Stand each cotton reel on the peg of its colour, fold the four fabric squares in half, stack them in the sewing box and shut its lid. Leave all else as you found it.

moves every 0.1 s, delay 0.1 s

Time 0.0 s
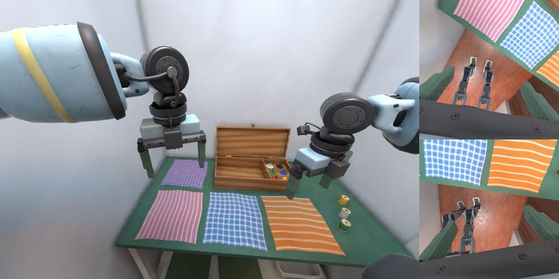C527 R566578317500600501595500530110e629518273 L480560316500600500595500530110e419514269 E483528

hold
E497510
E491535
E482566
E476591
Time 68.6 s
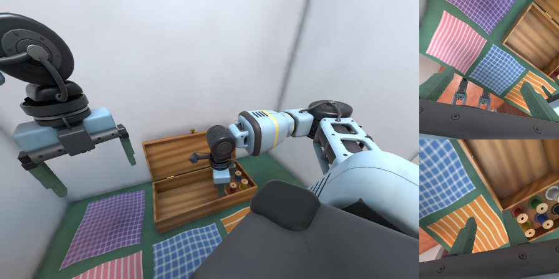C532 R511610334504600506496494600044e584545341 L444558299500600500574499567110e409511231 E458533

R517497511503503497500e513494494
R518495512503504497500e514494493
R519496512503504498500e515496492
R521498511502504498500e517499491
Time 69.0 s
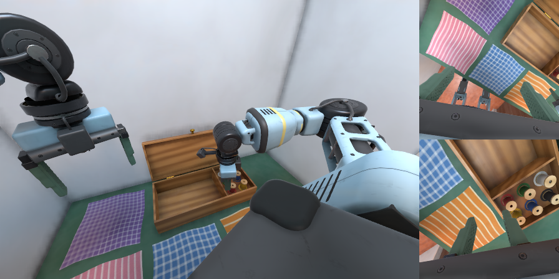C532 R517609339508599510500490599044e588544339 L443559299500600500574499567110e408511231 E458533

R521496510502505498500e516499491
R521496509502505498500e516499491
R521499506501505498500e516504491
R520499505500505499500e516505491
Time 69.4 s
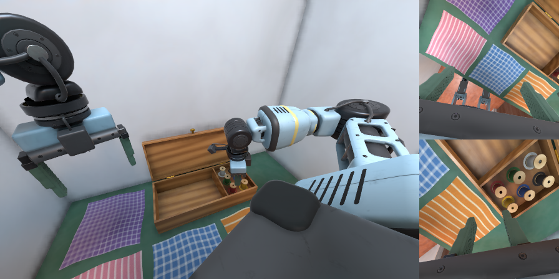C532 R528607343512599512508487599044e598544333 L444558299500600500574500567110e409512231 E458533

R519501504500504499500e516506490
R517502503500504499500e514509491
R515504501499504500500
R513506498498503501500
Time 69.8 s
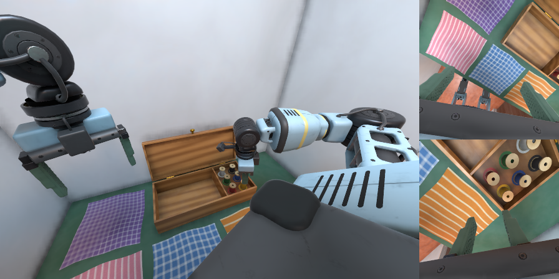C532 R535609344513599510514488598044e605549329 L443559299500600500574500567110e408512231 E458533

R510506497498502501500
R506507495497501501500e508514493
R503508494497500502500e506513495
R500508493497500502500e505509496
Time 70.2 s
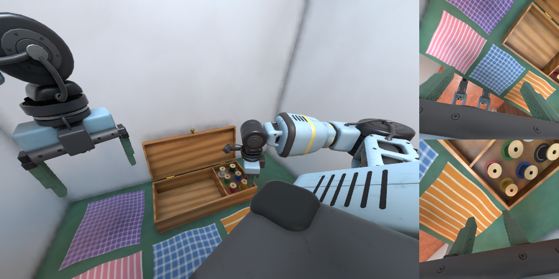C532 R539611342511599506516493598044e609554325 L444558299501600500574500567110e409512231 E458533

R496508492496499503500e502503498
R493509491496498503500e499498501
R490508491496496503500e496493504
R487508490497495503500e492487507
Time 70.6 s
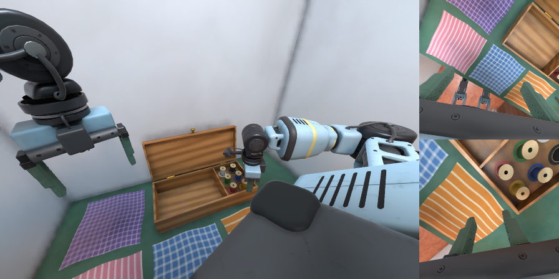C532 R536615338506600500513499599044e608554325 L444558299500600500574500567110e409511231 E458533

R486508490497495503500e493549501 Le499499500
R484506490497494503500e490580497
R473504485496490505500e482586501
R458502480496485506500e469577510
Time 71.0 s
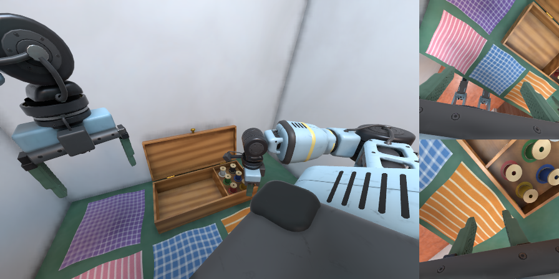C532 R537617337505600498514501599044e610556324 L444558299501600500574500567110e409511231 E458533

R448505477496481505500e458567519
R444504477497478505500e453556523
R445501479499478504500e450544525
R452497482500480503500e454529524
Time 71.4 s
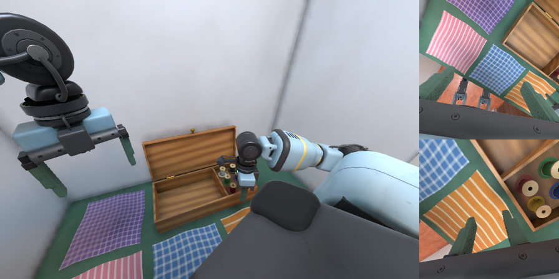C532 R525619331500600494499506600044e601577327 L444558299500600500574500567110e409511231 E458533

R463496486501484502500e463516519
R477497490501489501500e477506512
R486497493501492501500e485502508
R488498494501493501500e486502507
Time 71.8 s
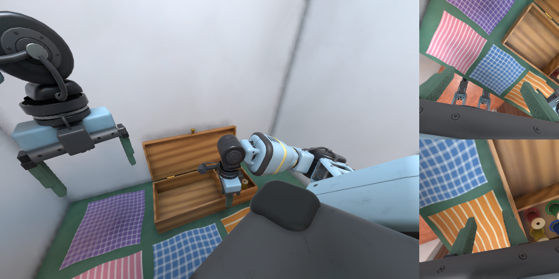C532 R513618326500600496479504598044e588582333 L444558299500600500574500567110e409511231 E458533

R488497495501494500500e486501507
R489497496502494500500e487499506
R491498496502495500500e489499505
R493498496501495500500e491500504
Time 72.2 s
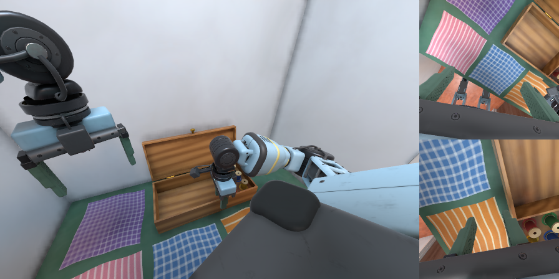C532 R509617324500600498471502596044e584582335 L444558299500600500574500567110e409511231 E458533

R494498498501496500500e492499504
R495498498501497500500e494499503
R496499498500498500500e495500502
R497499499
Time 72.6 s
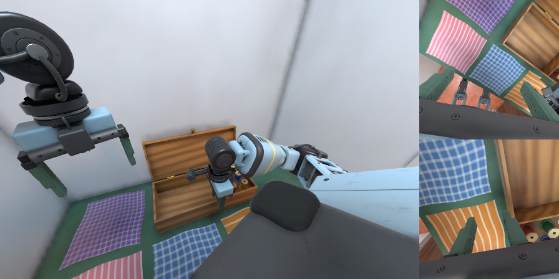C532 R506616323500600500466500594044e580582337 L444558299500600500574500567110e409511231 E458533

hold
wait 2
R499500500
R497500501500499500500 B499499498
R494500501 B497499496
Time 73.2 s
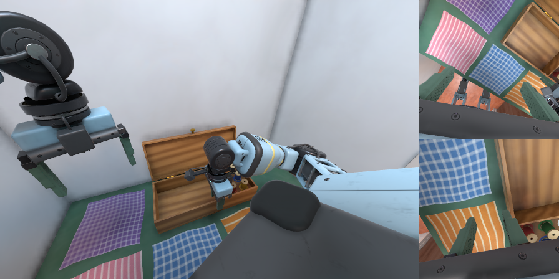C532 R506616323500600500465500594044e579582337 L444558299500600500574500567110e409511231 E458533

R492500501500499500500 B496498494
R489500501501498500500 B495497492
R486500502501498500500 B493496490
R483500502500498500500 B492496488
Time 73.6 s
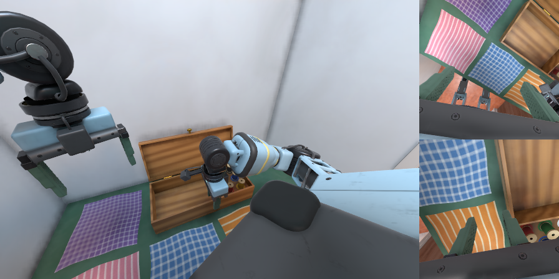C532 R501616323500600500463500593044e574584338 L444558299500600500574500567110e409511231 E458533

R481500502500497500500 B491496487
R478500502500497500500 B491495486
R476500501500497501500 B490494484
R475500502500497501500 B489494482
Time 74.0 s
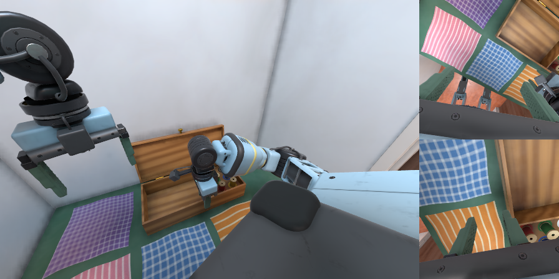C532 R492616324500600500459500591044e564587339 L444558299500600500574500567110e410511232 E458533

R474500502500496500500 B488494481
R472500501500496500500 B487493481
R470500500500496500500 B486493480
R469500500500496500500 B486493479
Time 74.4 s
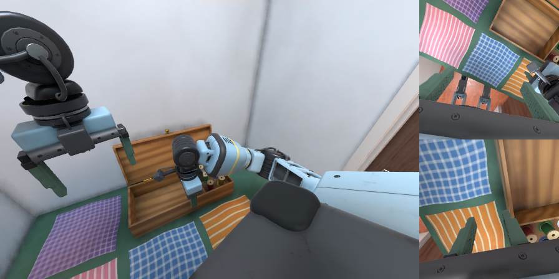C532 R480616325500600500454500589044e551588339 L444558299500600500574500567110e410511231 E458533

R468500500500496501500 B486492478
R468500499501495501500 B486492478
R469500498500495500500 B486493478
R468500498500496500500 B486493478
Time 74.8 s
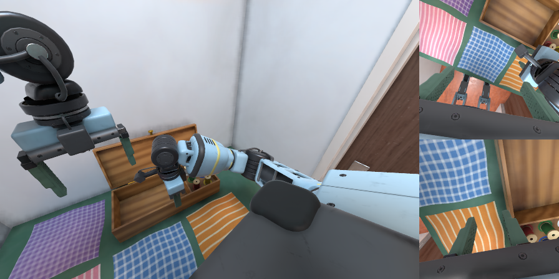C532 R466616324500600500447500585044e537587337 L444558299500600500574500567110e410511231 E458533

R468501497500496500500 B485492478
R468500497500496501500 B486492479
R471500497501496501500 B486493479
R471500497501496500500 B487493480
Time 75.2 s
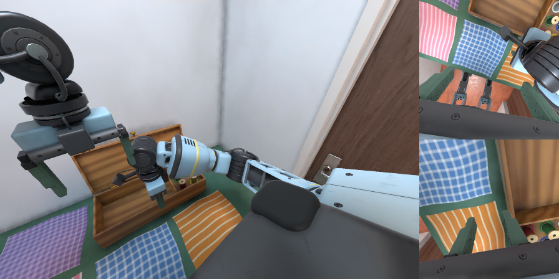C532 R452616323500600500442500582044e524585334 L444558299500600500574500567110e410511231 E458533

R472500495500496500500 B488493481
R473499496500496501500 B488494482
R475500497500497501500 B489494483
R478500495500497500500 B490495484
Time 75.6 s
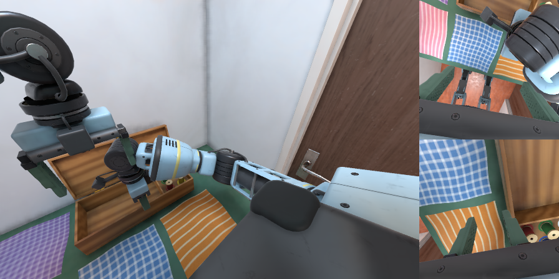C532 R440616321500600500437500578044e513583330 L444558299500600500574500567110e410511231 E458533

R480501495500497500500 B491495486
R481500497500498500500 B491496487
R484499497500498500500 B492496489
R488500497500498500500 B494497491
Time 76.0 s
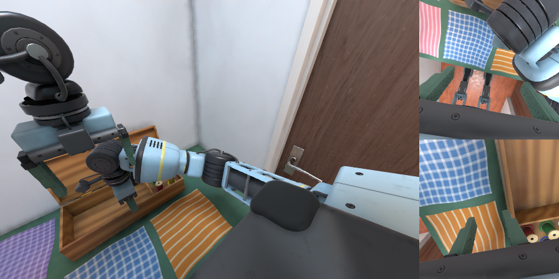C532 R431615320501600500435501576044e505580327 L444558299500600500574500567110e409511231 E458533

R490500498 B496497493
R491500499500499501500 B497498494
R495501499 B498499496
R498500499
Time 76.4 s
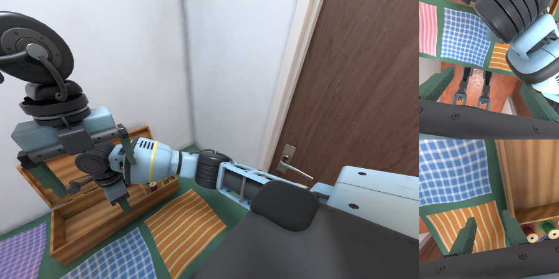C532 R427615319500600500433500574044e502579325 L444558299500600500574500567110e409511231 E458533

R499500499
hold
hold
hold
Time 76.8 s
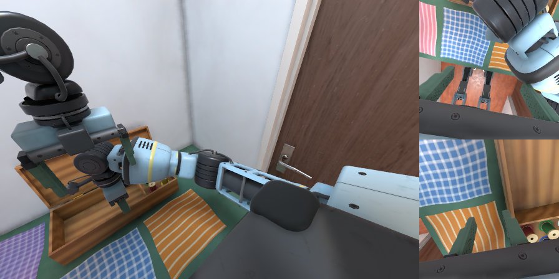C532 R427616318500600500433500574044e502579325 L444558299500600500574500567110e409511231 E458533

hold
E506500
E526503
E557507
E590511
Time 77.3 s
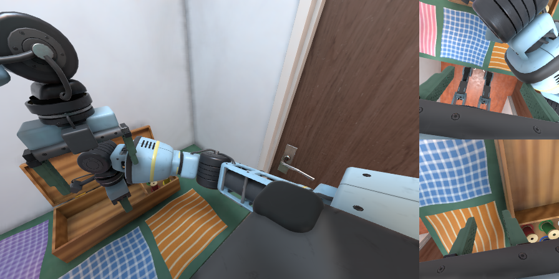C533 R432615323500600500437500578044e507579325 L448558302500600500578500563110e409511236 E461533

E613513
E619514
E606512
E576509
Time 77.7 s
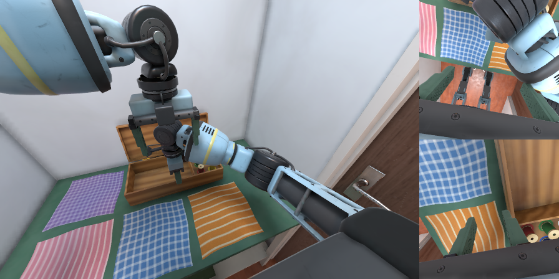C535 R476614342500600500473500596044e546578314 L482557317500600500596500527110e421510272 E485536

hold
hold
hold
hold
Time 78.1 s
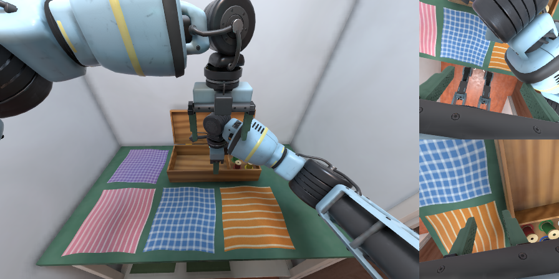C537 R506614345500600500499500600044e567577300 L506556319500600500600500501110e435509291 E500538

hold
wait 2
R496504492500500500512
R492508483
R489513475e503511496
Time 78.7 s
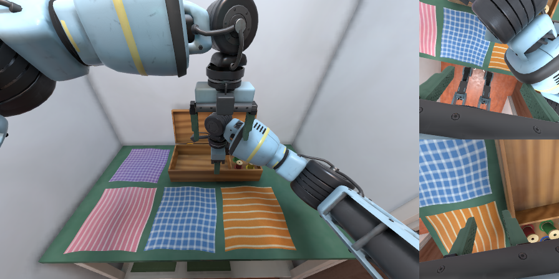C537 R506614343499600500500500600045e567578299 L507556319500600500600500501110e435509292 E500538

R488517471e506506497
R489521471500499500500e508502499
R490522472e506504498
R491525473
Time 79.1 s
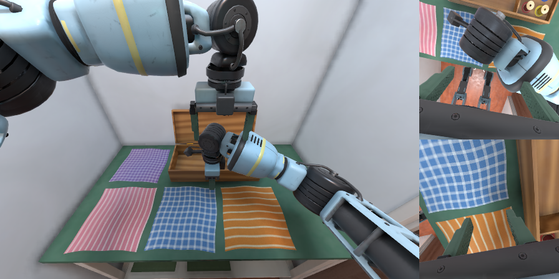C537 R501622332500600500499500600056e570581298 L507556319500600500600500501110e435509292 E500538

R492527475
R494530476
R495529479
R496523484
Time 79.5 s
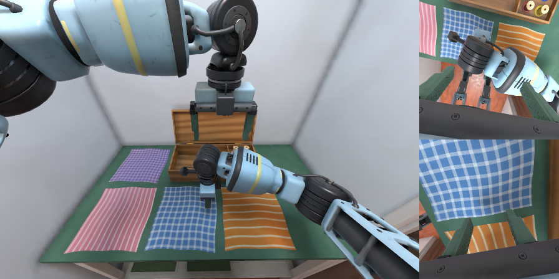C537 R498635319500600500499500600056e571590294 L507556319500600500600500501110e435509292 E500538

R498515491
R499507496
hold
hold
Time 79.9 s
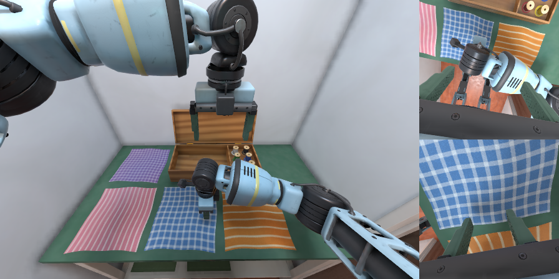C537 R497641316500600500499500600056e571592292 L507556319500600500600500501110e435509292 E500538

hold
L501500500
L503501498499500498500
L506502496498499496500
L509502495497499494500
L512502493496498493500e498504502
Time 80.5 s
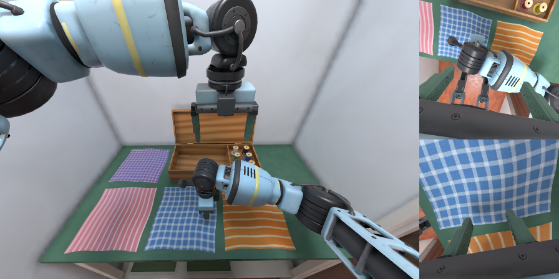C537 R497641315500600500499500600056e571592292 L508557318503600499600497501110e435510292 E500538

L515502491494498491500e497504502
L518501489493497489500e496505503
L521499487492496487500e495506503
L523499486490496485500e493509504
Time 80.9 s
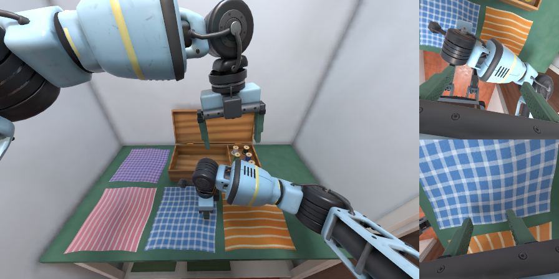C537 R497641316500600500499500600056e571592292 L516557313520597489598481507110e433513294 E500538

R500500500 L525495485489494484500e492510504
L526491484488493483500e492512505
L527487483486492482500e493512505
L527484484483491481500e492513505
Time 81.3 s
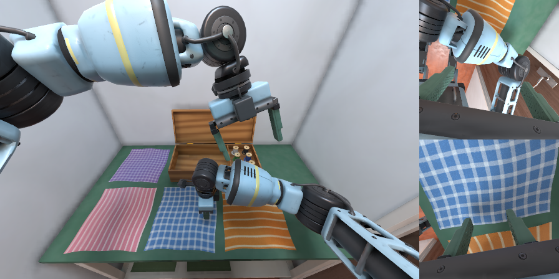C537 R497641315500600500499500600056e571592292 L527554306545586476589459521110e430517295 E500538

L527478486482490480500e490513504
L525475489480488480500e492517506
L523468492478487480500e491517505
L520466496476486480500e489516504
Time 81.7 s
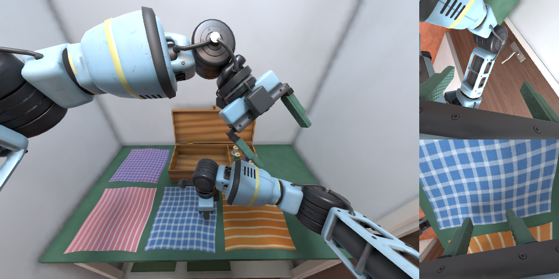C537 R497641315500600500499500600056e571592292 L538545301569564466571446544110e427522297 E500538

L517464502473485480500e489518504
L512462508471484481500e489520504
L507460516470483481500e489520503
L502464522469483482500e489521503
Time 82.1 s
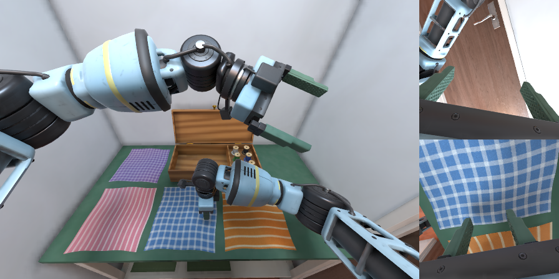C537 R497641315500600500499500600056e571592292 L545529302591525467541454579110e423529299 E500538

L497467529467483483500e489521502
L492473536465483484500
L486478541464482486500
L482489545462482487500
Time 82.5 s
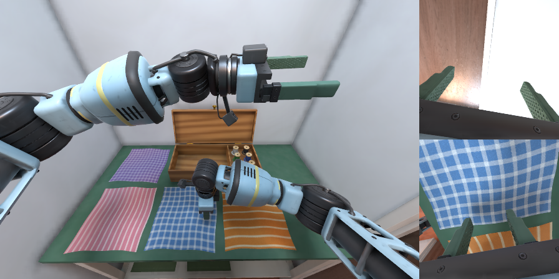C537 R497641316500600500499500600056e571592292 L544515314599488490510493599110e418538300 E500538

L478497546462482488500
L475508547462483489500
L471517547461483490500e489524498
L470528543461483492500e489525497
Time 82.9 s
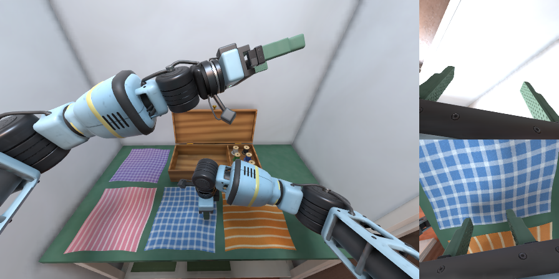C537 R497641315500600500499500600056e571592293 L532514337591475533487557581110e411550299 E500538

L468537538461483494500e489522496
L467543532462483495500e489519495
L467551526463483497500e489519494
L467555517465484499500e490518493
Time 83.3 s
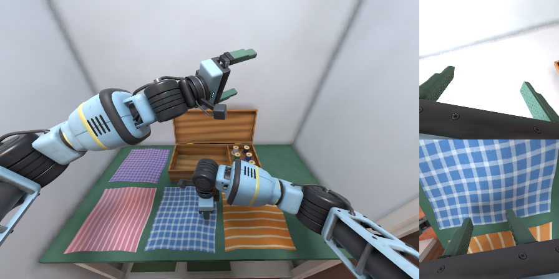C537 R497641315500600500499500600056e571592292 L518531353577497564479593530110e406559296 E500538

L466558510466485501500e490518493
L466561502467486503500e490517493
L466560495469487506500e491516493
L467556488471488507500e492514493
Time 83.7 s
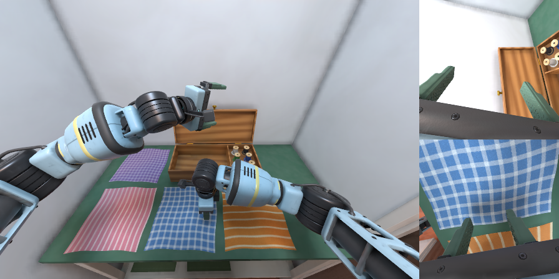C537 R497641315500600500499500600056e571592292 L505555356563529572478596481110e402565294 E500538

L467555482471489508500e492514492
L468552477473491508500e492513492
L468548474475492509500e492513492
L468547472475492510500e493514492
